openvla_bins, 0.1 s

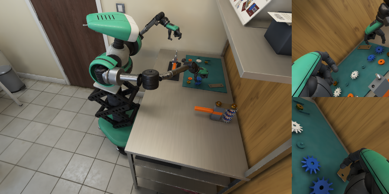R 423 -142 1167, 24 64 74, 89 -44 10, 46, tips 15 5 124, 15 88 126, 7 44 74, -10 40 66, -22 39 60. L 243 -472 1247, 28 79 55, -80 -13 58, 34, tips 15 -13 110, 16 -81 111, 6 -43 74, -10 -40 66, -21 -39 60. Base. Camera 815, -1 -70 -71

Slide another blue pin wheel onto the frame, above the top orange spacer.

127 130 132 127 129 127 121 128 128 128 128 128 128 128 128 128 128 128 128 128 128 128 128 128 128 128 128 128 92 128 128 128 128 128 128 128 128 128 128 128 128 128 128 128 128 128 128
